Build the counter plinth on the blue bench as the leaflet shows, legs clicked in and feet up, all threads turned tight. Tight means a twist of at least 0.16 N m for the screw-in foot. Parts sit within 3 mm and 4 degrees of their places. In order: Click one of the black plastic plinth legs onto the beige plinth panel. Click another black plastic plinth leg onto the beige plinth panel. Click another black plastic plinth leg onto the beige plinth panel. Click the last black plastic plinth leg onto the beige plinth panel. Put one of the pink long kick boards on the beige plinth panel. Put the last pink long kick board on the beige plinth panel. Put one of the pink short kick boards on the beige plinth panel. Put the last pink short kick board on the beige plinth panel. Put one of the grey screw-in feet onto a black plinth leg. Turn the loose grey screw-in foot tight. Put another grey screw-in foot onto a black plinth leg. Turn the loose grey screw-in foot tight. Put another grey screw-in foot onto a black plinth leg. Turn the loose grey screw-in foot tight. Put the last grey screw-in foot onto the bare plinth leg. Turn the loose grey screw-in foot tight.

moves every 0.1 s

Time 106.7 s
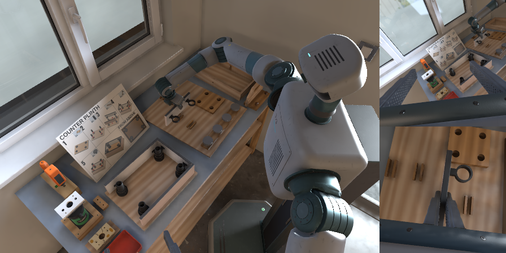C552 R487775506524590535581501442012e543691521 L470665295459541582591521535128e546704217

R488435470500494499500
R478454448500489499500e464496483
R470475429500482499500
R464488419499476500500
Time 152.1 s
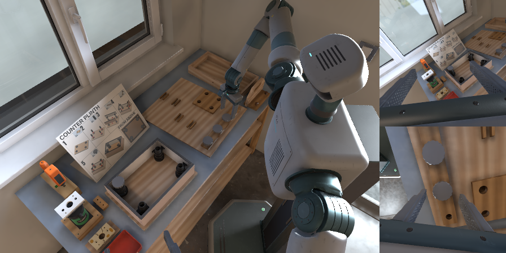C552 R554781498500600500444500583078e601652534 L470665295459541582591521535128e546704217

R501512499
R501520499
R500524499
R501523499
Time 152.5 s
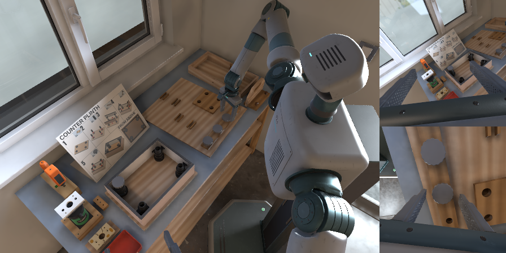C552 R554786497500600500444500583078e597655535 L470665295459541582591521535128e546704217

R501518499
R501511499
R501505500500500500500
hold
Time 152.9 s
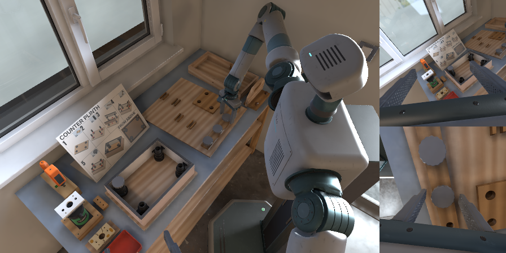C552 R554791497500600500443500582078e594658535 L470665295459541582591521535128e546704217

hold
hold
R501499499500500500460
R501499499500500500460
R501499499500500500460
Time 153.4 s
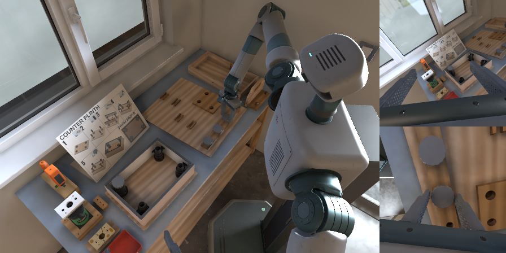C552 R554791497500600500443500582055e594658535 L470665295459541582591521535128e546704217

R501499500500500500490
R501499500500500500490
R501499500500500500490
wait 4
R500493500
R500484500
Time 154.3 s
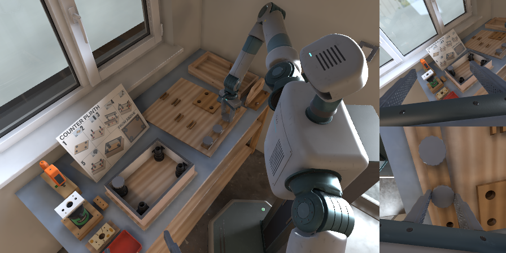C552 R554790497500600500443500582054e594658535 L470665295459541582591521535128e546704217

R499468499500499500500
R497453497500497500500
R486441490500491500500
R473435483500483500500
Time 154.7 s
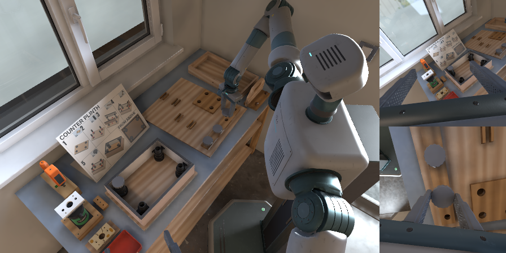C552 R552776496500600500440500580054e600652534 L470665295459541582591521535128e546704217

R459442474500472500500
R450453469500464500500
R445468464500459500500
R443478462500458500500
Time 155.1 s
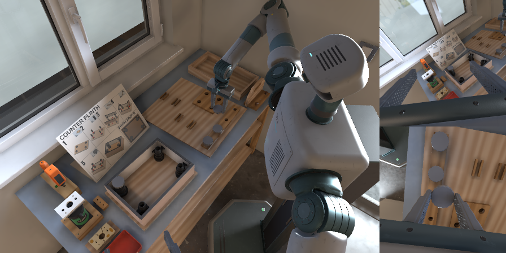C552 R537762487500600500415500553054e596653535 L470665294459541582591521535128e546704217

R442486460500457500500
R443490459500457500500
R444494457500457500500e426537493
R445497455500457500500e423535487
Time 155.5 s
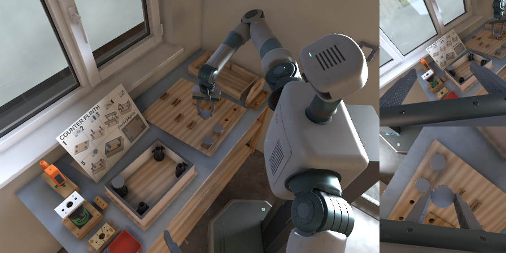C552 R519759474501600500400501509054e576666535 L470665295459541582591521535128e546704217

R446498453500457500500
R448499452500457501500
R450499449500458501500
R453499447500458501500
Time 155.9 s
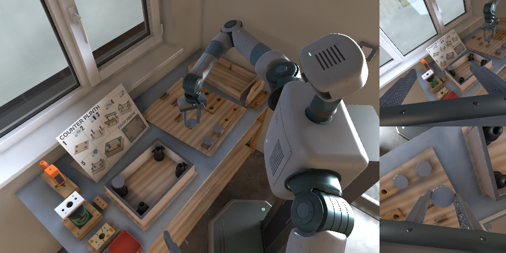C552 R502759459501600500407501464054e553675529 L470665294459541582591521535128e546703217

R456499444500458501500
R459499442500457501500e430516461
R463499440500457500500e432512458
R466499438500457500500
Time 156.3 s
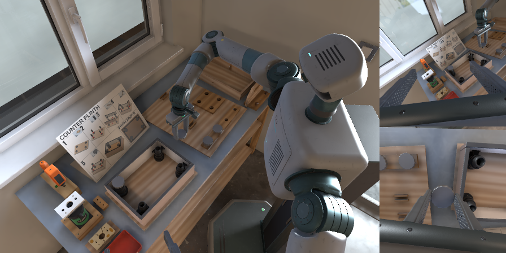C552 R491759444500600501429501430054e531681517 L470665294459541582591521535128e546704217

R469498436500457500500
R472499435499457500500
R475498434499457501500
R478499433499458501500
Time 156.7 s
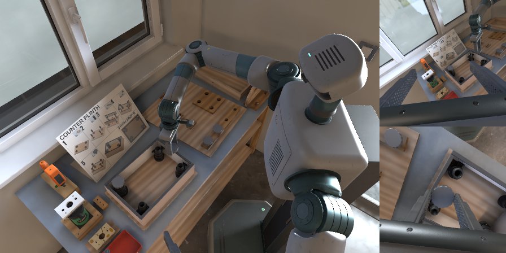C552 R480759421501600500474501404054e512684502 L470665294459541582591521535128e546703217

R480499432499458501500
R482499431500458501500
R484499428500458500500
R485500425500459500500
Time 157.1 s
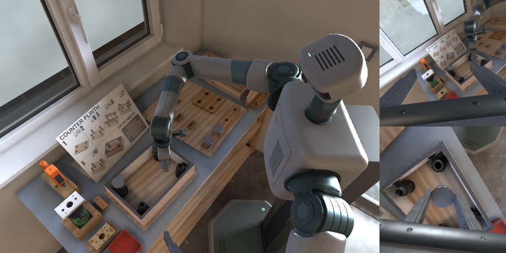C552 R474759399500600501519501402054e497685483 L470665294459541582591521535128e546703217

R486503424499466500500
R488506427499474501500
R491510440499484501500
R494511457
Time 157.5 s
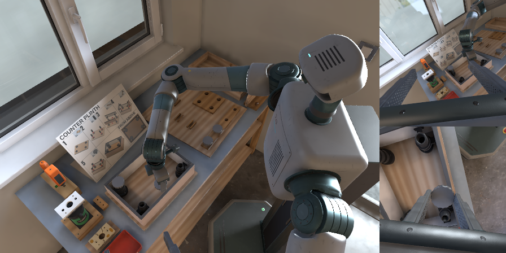C552 R470761377500600501545500411054e487686462 L470666294459541582591521535128e546703217

R498509476
R500505489
hold
hold
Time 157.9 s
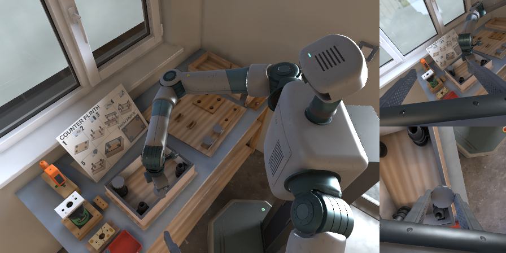C552 R469763373500600500547500411054e486688456 L470665294459541582591521535128e546703217

hold
hold
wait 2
R501498502
R501498503500499500500
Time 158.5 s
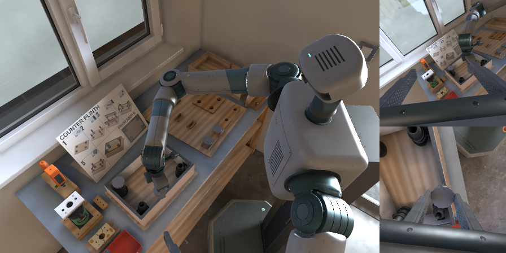C552 R469763373500600500546500411054e486688456 L470665294459541582591521535128e546703217

hold
hold
R501499501500500500500
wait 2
R494499497
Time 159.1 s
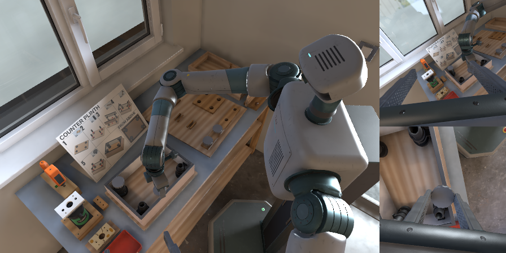C552 R469763373500600500547500412054e486687456 L470665294459541582591521535128e546703217

R486500493
R475500487
R467500483
R463500480
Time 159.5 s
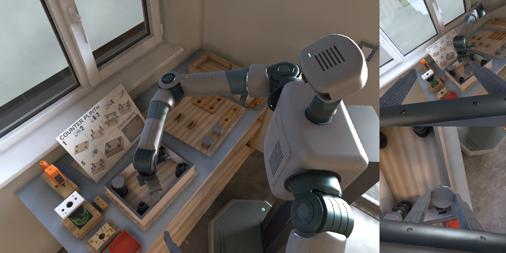C552 R462764369501600500547500412054e485687451 L470665294459541582591521535128e546703217

R462501479499500501500
R467505482
R475510487
R485512493
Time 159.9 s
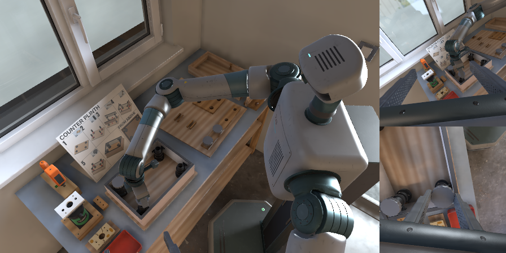C552 R452765364501600500547499412054e483687443 L470665294459541582591521535128e546703217

R493513497
R498511499
R500510500500504501500
R501507501500523500500
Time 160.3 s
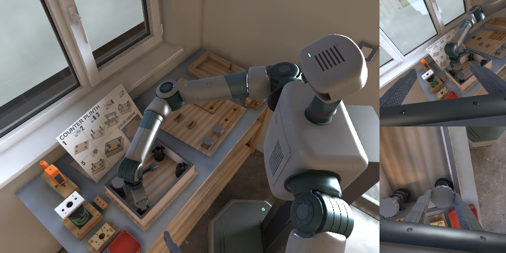C552 R450769363500600500546500411054e483689441 L470665294459541582591521535128e546703217

R501504501500546500500
R501501501500564500500
R501500501500573500500
R501500502499576500500
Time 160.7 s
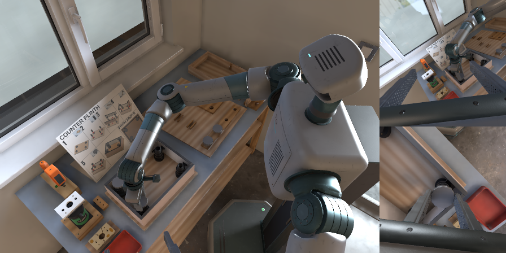C552 R450770363500600500482500402054e484692440 L470665294459541582591521535128e546703217

R501500502499578500500
R501500502499578500500
R501500502500578500500
R501500502500578500500
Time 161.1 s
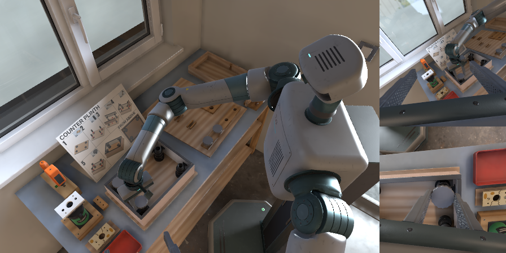C552 R450770363500600500415500447054e486696440 L470665294459541582591521535128e546703217

R502500502499578500500e507521494
R502500502499578500500
R502500502499578500500
R502500502499578500500
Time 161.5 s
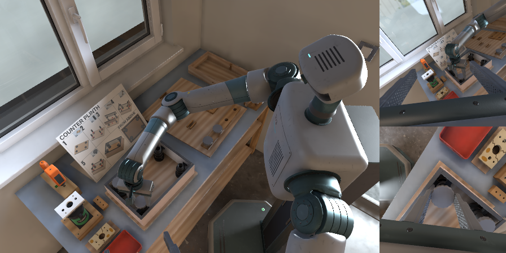C552 R450771363500600500404500528054e488702440 L470666294459541582591521535128e546703217

R502500502500578500500
R502500502500578500500e511523490
R502500501500578500500
R502500501500578500500
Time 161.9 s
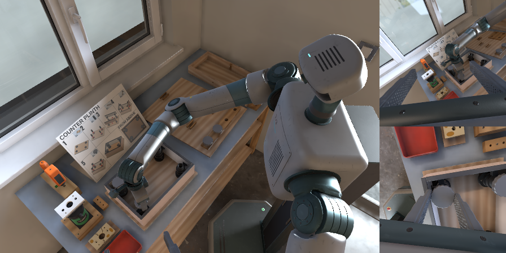C552 R450771363499600500456500590054e491709438 L470665294459541582591521535128e546703217

R502500501499578500500
R502500501499578500500
R502500501499578500500
R502500501499578500500e515525483
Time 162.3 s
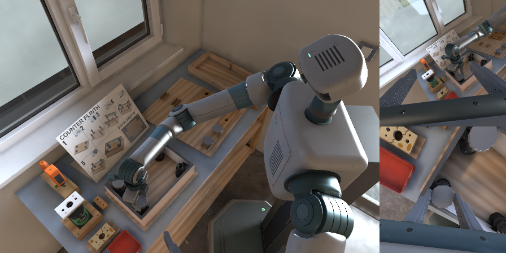C552 R450771363499600500538500593054e495716434 L470665294459541582591521535128e546703217

R502500501499578500500
R502501501499578500500
R502501501499574500500
R502500501499555500500
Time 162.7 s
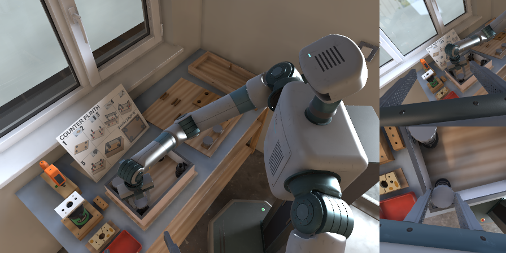C552 R450771363500600500593500536054e500723429 L470665294459541582591521535128e546703217

R502500501499532500500
R502500501499514500500
hold
hold
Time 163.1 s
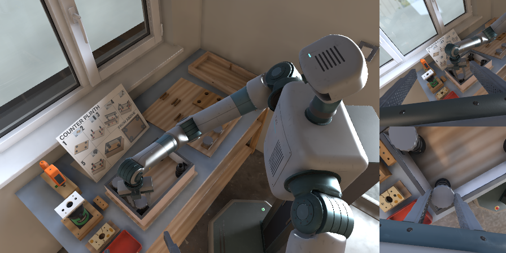C552 R450771363500600500599500517054e502726427 L470665294459541582591521535128e546703217

hold
R501499501500500500500
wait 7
R501499501500500500518
hold
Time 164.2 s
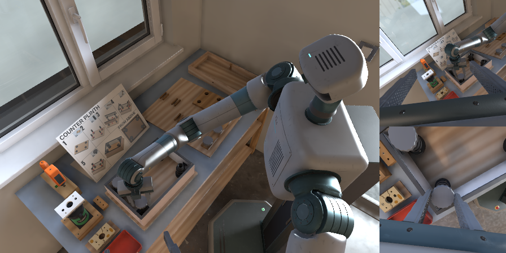C552 R450771363500600500599500517060e502725427 L470665294459541582591521535128e546703217

hold
hold
hold
R501499500499484501500e489486512
R502499500499461501500e474463527
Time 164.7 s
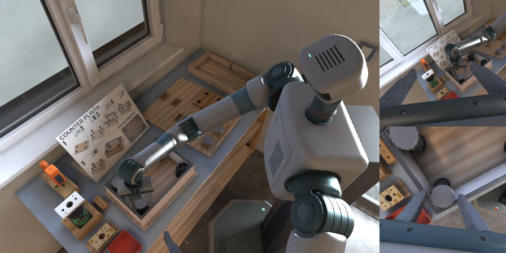C552 R450771362500600500598500519072e501725427 L470665294459541582591521535128e546703217

R502500501500440501500e469454532
R502500503500428500500
R502500503500423499500
R502499502500421499500
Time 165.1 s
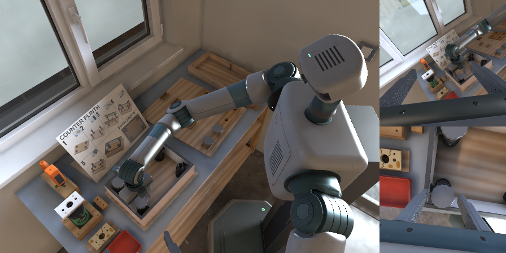C552 R450771363499600500555500583072e493712436 L470665294459541582591521535128e546704217

R501498502500420499500
R501498501500420500500
R501498501500420500500
R501499502500421500500
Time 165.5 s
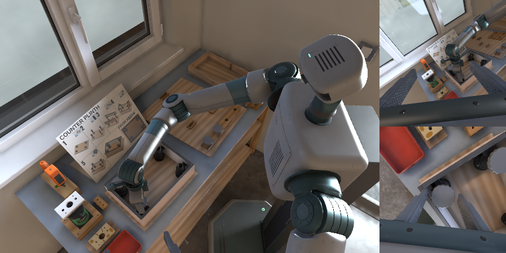C552 R450771363499600500473499596072e489704439 L470665294459541582591521535128e546703217

R501499502500421500500
R501499501500421500500
R501499501500420499500
R501498501500420500500
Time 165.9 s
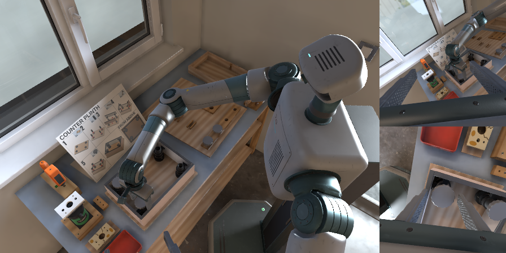C552 R450771363500600500410499543072e486698440 L470665294459541582591521535128e546703217

R500498501500420500500
R501499501500420500500
R501499501500420500500e496488499
R501499501500421500500
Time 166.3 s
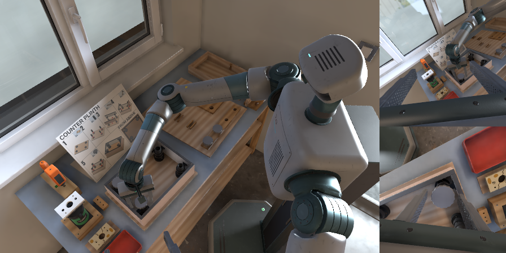C552 R450771363499600500409499459072e484693441 L470665294459541582591521535128e546703217

R501498501500421500500
R501498500500421500500
R501499500500420500500
R501499500500420500478
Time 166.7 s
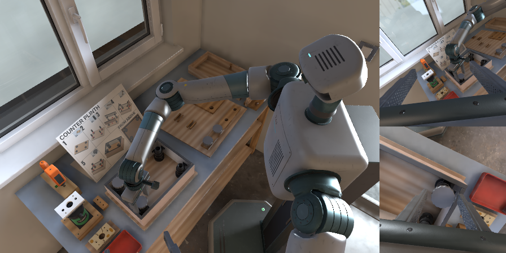C552 R450771363500600499471499404072e483689441 L470665294459541582591521535128e546703217

R501499501500435500500
R501499501500458500500
hold
hold
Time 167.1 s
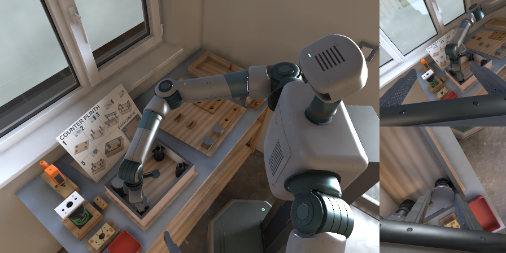C552 R450771363500600499516499401054e482686440 L470665294459541582591521535128e546703217

R501499501500513500495
R501499501500538500500
R501499501500560500500
R501499501500573500500
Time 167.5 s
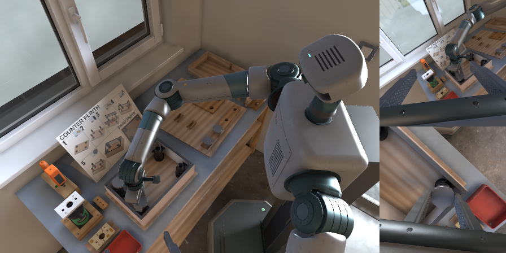C552 R450771363500600500478500402054e483687440 L470665294459541582591521535128e546703217

R502499501500577500500
R502499501500579500500
R502499501500579500500
R502499501499580499500e506519498
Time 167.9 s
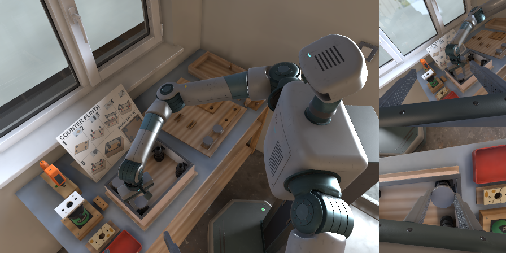C552 R450771363499600500418500442054e484691440 L470665294459541582591521535128e546703217

R502499501499580500500
R502499501499580500500
R502499501499580499500
R502499501499580499500
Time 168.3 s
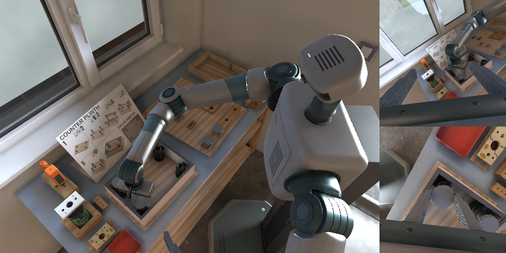C552 R450771363500600500406500534054e486696440 L470665294459541582591521535128e546703217

R502499501499580499500
R502499501499579499500
R502499501499580499500
R502499501499580500500e510523493
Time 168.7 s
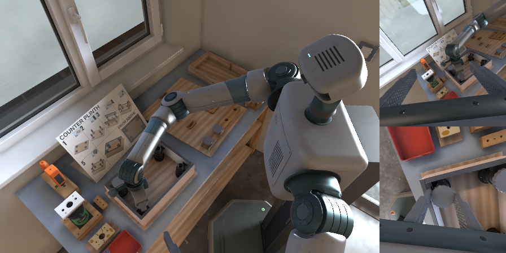C552 R450772363500600500464500593054e488702439 L470665294459541582591521535128e546703217

R502499500499580500500
R502499500499580500500
R502499500499580500500
R502500500499580500500
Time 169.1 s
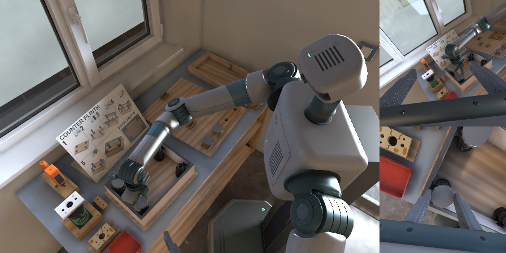C552 R450772363500600501548500588054e491709437 L470665294459541582591521535128e546703217

R502500500499579500500
R502500500499579500500
R502499500499565500500
R502499501499542500500
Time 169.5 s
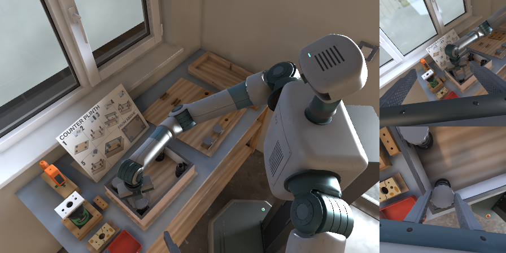C552 R450772363500600500596500528054e495716434 L470665294459541582591521535128e546703217

hold
hold
hold
hold
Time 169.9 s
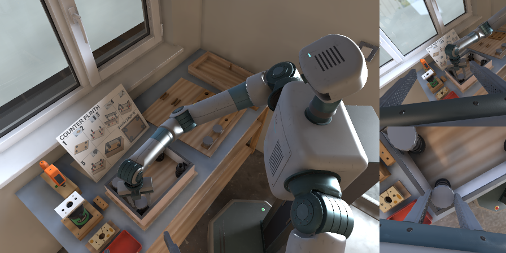C552 R450772363500600500599500517054e496717433 L470665294459541582591521535128e546703217

R502499500500500501518
hold
hold
hold
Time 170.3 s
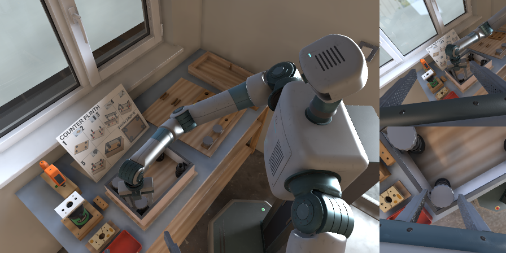C552 R450772362500600500599500517072e496717433 L470665294459541582591521535128e546703217

R500500501499499500500
R500499501499485500500
R501499501500462500500
R501498501500440500500
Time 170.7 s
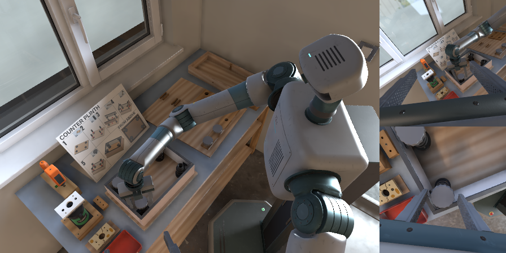C552 R450772362500600500593500537072e495716434 L470665294459541582591521535128e546703217

R501499501500427500500
R501499502500423500500
R501499502500421500500
R501498502500421500500e490480506
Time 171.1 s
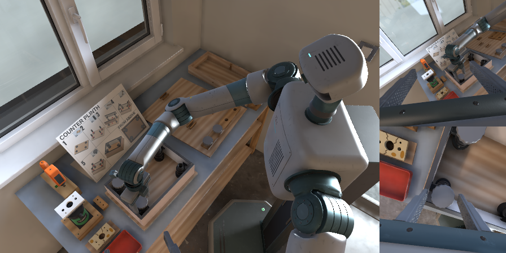C552 R450772363500600500536500593072e491709437 L470665294459541582591521535128e546703217

R501499501500420500500
R501499501500421500500
R501499501499421500500
R501499502499421500500
